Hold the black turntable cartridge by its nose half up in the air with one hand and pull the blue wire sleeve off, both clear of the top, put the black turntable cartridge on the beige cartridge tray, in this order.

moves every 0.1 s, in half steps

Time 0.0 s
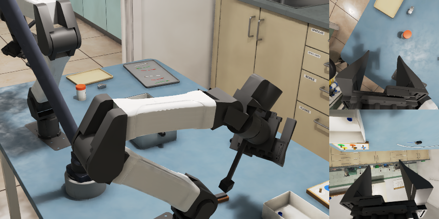C526 R559641476552559562423501564075 L404632607507593537582515445075

hold
R499500506499498503500 L507500503501508502500
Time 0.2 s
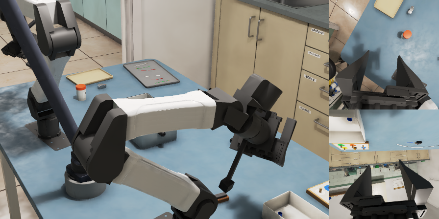C526 R559641476552559562423501564075 L404632607507593537582516445075

R498498511500494507483 L516502506501518504500
R496496522502488513500 L528504510503534508500
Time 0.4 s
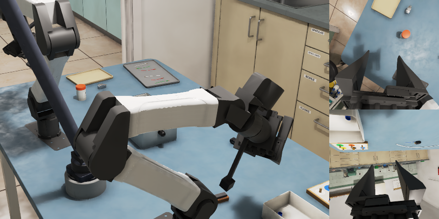C526 R559640477549560563422499562058 L406632608509593536577517439075

R492498532502484521483 L539506512504548509497
R490498538502480525500 L549506513506560513500
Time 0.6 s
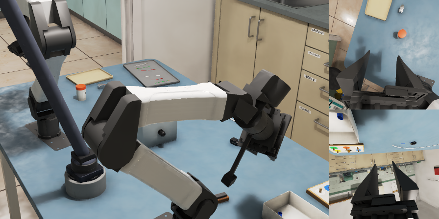C526 R559640481542563566419493558041 L410633609512593535565520427072

R487496542502476528483 L558506514507566514500
R487496549502474532500 L564506512509568513500
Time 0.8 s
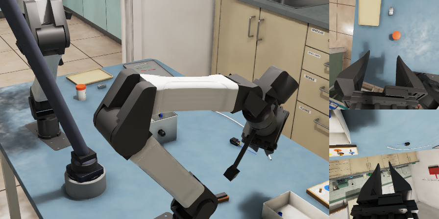C526 R558640485530566569415485551024 L416634610515593535547524415072

R486494555503472534500 L566506511509568513496
R486494558505472535500 L566504509509570513500
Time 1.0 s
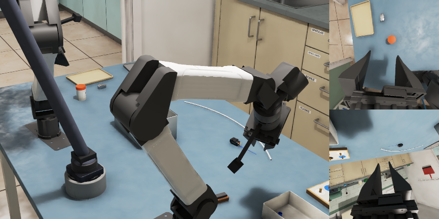C526 R557639490517568572414475544024 L422634611519592533526528407068

R487492559504472538500 L568502507511570512500
R487492559505474540500 L569502506511570512500
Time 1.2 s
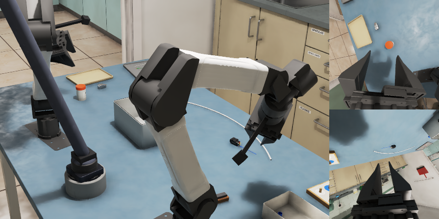C526 R556639494506568573414467538024 L427635611522592532508531405068

R486492558505476540500 L574500506511570512497
R486494555505478540500 L573498504513570513500
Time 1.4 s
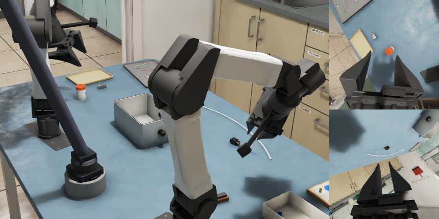C526 R555638500492567574416455531024 L433635612525592529485534407065

R487494552506480537500 L569498502515568512500
R489492548506482534500 L568498500514568510500
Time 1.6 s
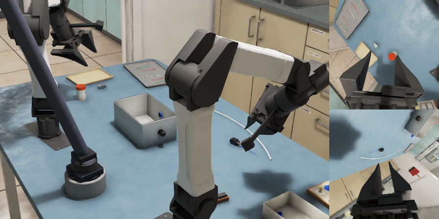C526 R553637506476563574422443524024 L442634612529592527459537417065

R492492542506486530500 L568500497514570510497
R495494535504488524500 L570500494514570510500
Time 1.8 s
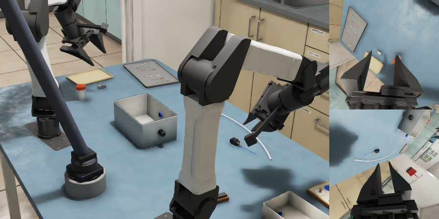C526 R553637510467559573426435520024 L448634612533592523439539431062

R496494529503490519500 L574502489516570509500
R496496519502494513500 L576502487517568508500
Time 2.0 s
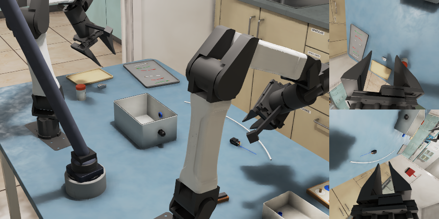C526 R553636512462557573430431517024 L455635610535592520424540448062

L578500486517570508497
R498498504 L576498485516568506500
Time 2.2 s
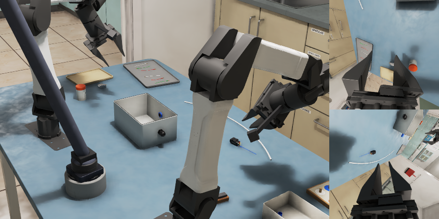C526 R553636513461557573430430517024 L463634609537591516414540468059

L576498480518570505500
L576500477518570505500
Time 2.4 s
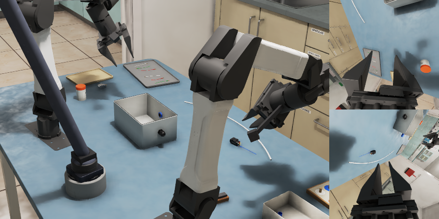C526 R553636513461557573430430517024 L470634607539591512409540491059

L580500475519570504496
L584500475518568502500
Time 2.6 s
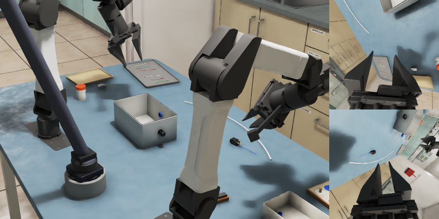C526 R553636513461557573430430517024 L477634604540591508409539514055

L586498471518568502500
L587500468518568502500
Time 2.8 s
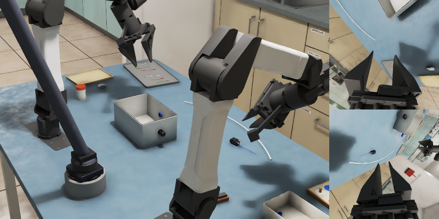C526 R553636513461557573430430517024 L483634602541591505413538531055

L585502462517570500497
L585504457517570500500
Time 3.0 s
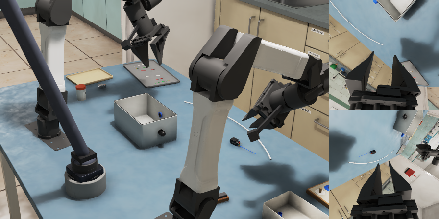C526 R553636513461557573430430517024 L494634598542591500425534557052

L581502452518570498500
L581502448518570498500
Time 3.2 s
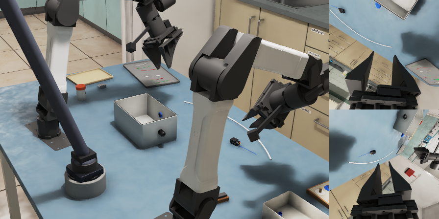C526 R553636513461557573430430517024 L502634594542591496441531574052

L579502445518570498497
L577502439517570496500
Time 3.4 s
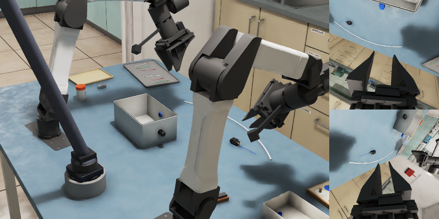C526 R553636513461557573430430517024 L509634589542590492460527587049

L573506434517570496500
L573510429516570494500
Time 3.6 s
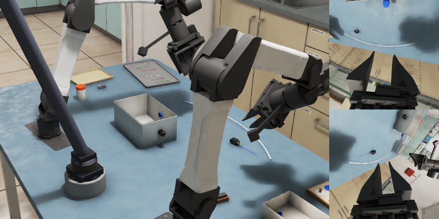C526 R553636513461557573430430517024 L517635582541590487481522596049

L573512426516568494497
L572518420514570493500
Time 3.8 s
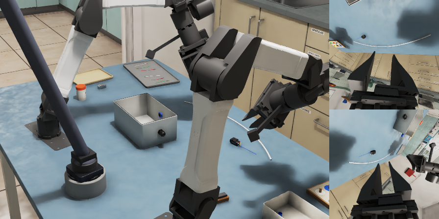C526 R553636513461557573430430517024 L524636576540590483503517598046

L567524417514570493500
L563532414513570491500
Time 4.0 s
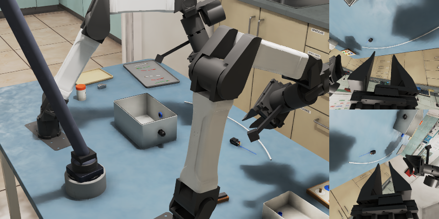C526 R553636513461557573430430517024 L530638568537590479526512596046

L562538413512570489500
L559548412512566489500
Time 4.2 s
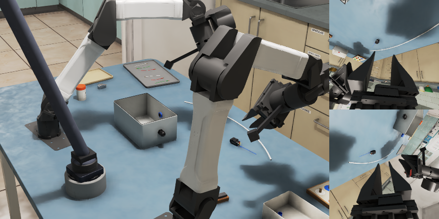C526 R553636513461557573430430517024 L536642560535590474547507588046

L555560413510556491497
L547562427507542493497
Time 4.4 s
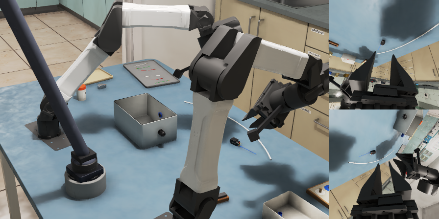C526 R553636513461557573430430517024 L541647552533590472562502579043

L536556447504526495500
L523538470502514496500
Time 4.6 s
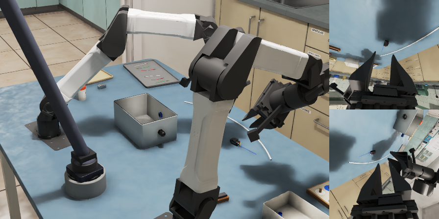C526 R553636513461557573430430517024 L543651549532590471566501575043

L512520485
hold
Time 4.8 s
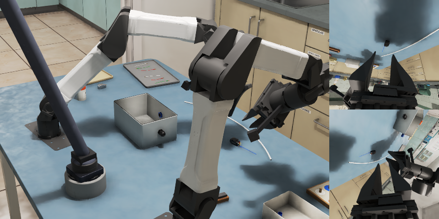C526 R553636513461557573430430517024 L544653547532590470568500573043

hold
L503506501500502500491
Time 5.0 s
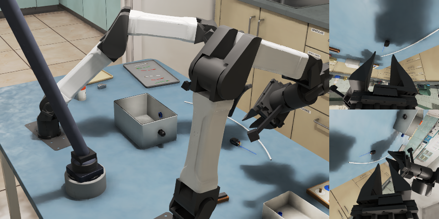C526 R553636513461557573430430517024 L544653547532590470568500573043

L509520499504502502500
L516536494509502503500
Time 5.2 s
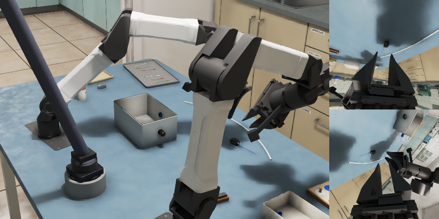C526 R553636513461557573430430517024 L545655547531591471569500573034

L520550494513502505500
L520558491513504505500
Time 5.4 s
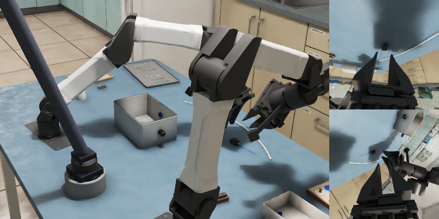C526 R553636513461557573430430517024 L547659546530592474569498572034

L519554492511504505500
L513544491508502502500
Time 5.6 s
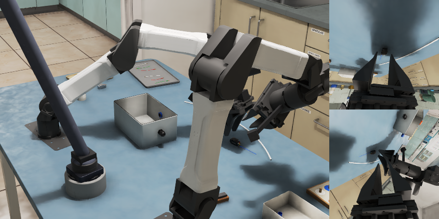C526 R553636513461557573430430517024 L549665545528593477570497571034

L508526494
L503516498
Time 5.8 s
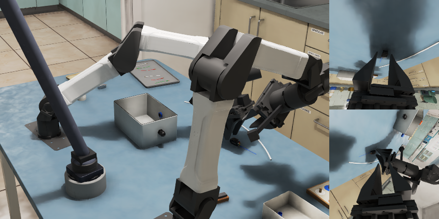C526 R553636513461557573430430517024 L549667545528594478570496571034

hold
hold
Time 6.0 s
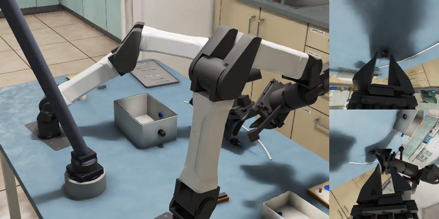C526 R553636513461557573430430517024 L549667544528594478570496571034

L504508502
L506514501500498500494
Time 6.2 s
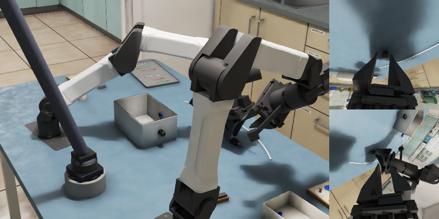C526 R553636513461557573430430517024 L549668544527594478570496571034

L509516499
L509516499
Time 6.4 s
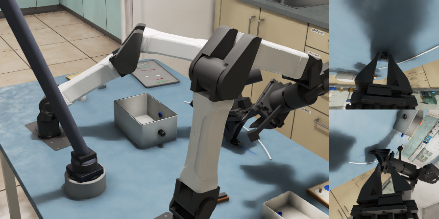C526 R553636513461557573430430517024 L550669544527594478570496571028

L507512500
L506508501502500499486
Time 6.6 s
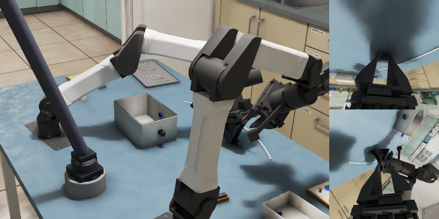C526 R553636513461557573430430517024 L550670544527594478570496571018

hold
L503498501502500499495
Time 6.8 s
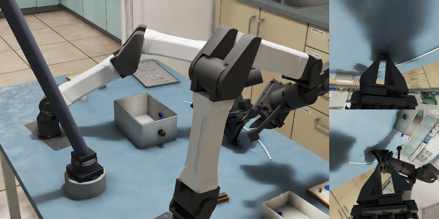C526 R553636513461557573430430517024 L550670544527594479570496571016

L503480501501504494500
L504462502502510492500
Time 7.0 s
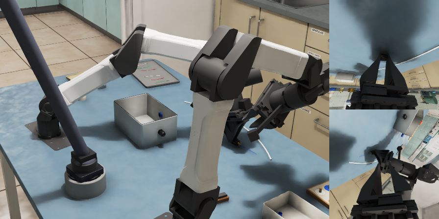C526 R553636513461557573430430517024 L550669544528594479570495571016

L506450501505522482500
L504450499505534475500
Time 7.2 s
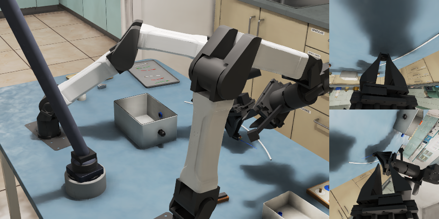C526 R553636513461557573430430517024 L551663544533592478576489564016

L501456497506542469500
L498462494507546467500
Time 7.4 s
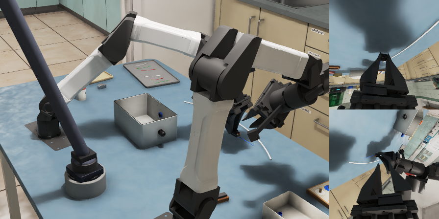C526 R553636513461557573430430517024 L551660544539589475582479553016

L498462497507546467500
L497460495507546467500
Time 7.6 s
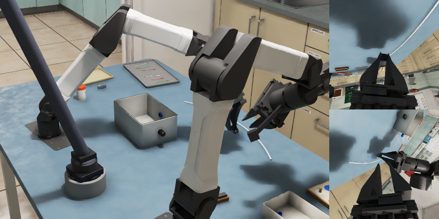C526 R553636513461557573430430517024 L551656544544585470586469540016

L501458494505546465500
L502458496507548464500
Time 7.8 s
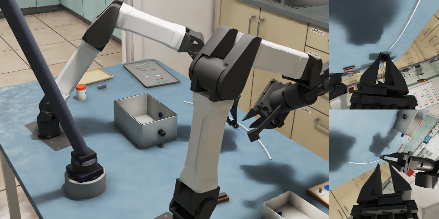C526 R553636513461557573430430517024 L551653544548580465587459526016

L502458496506548462500
L502458496506546462500
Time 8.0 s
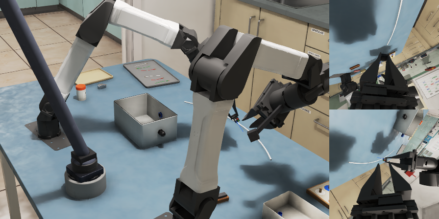C526 R553636513461557573430430517024 L551649543552575459585448511016

L502460496505544465500
R499498506 L501464497507544467500
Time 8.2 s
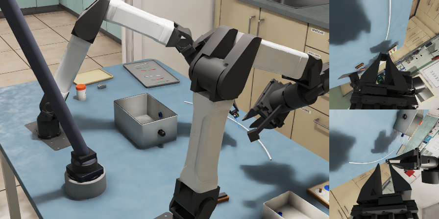C526 R553636513461557573430430517024 L551647543553572455581441502016

R504498524 L501468497505538472500
R509496545 L501474497503530476500
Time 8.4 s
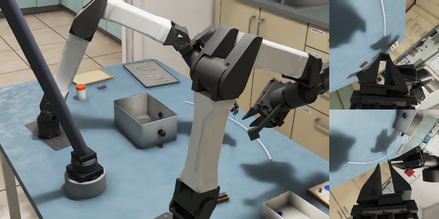C526 R553636515460556573431430517024 L551644543553567448573433488016

R513496559501500502500 L501482497502518484500
R514498556
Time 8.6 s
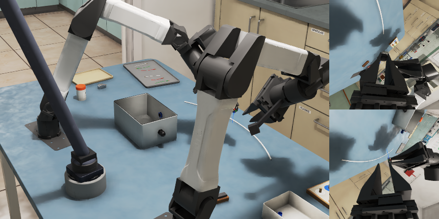C526 R554636521460556573431429516024 L551643543553565446570430484016

R510500537 L502494499
hold
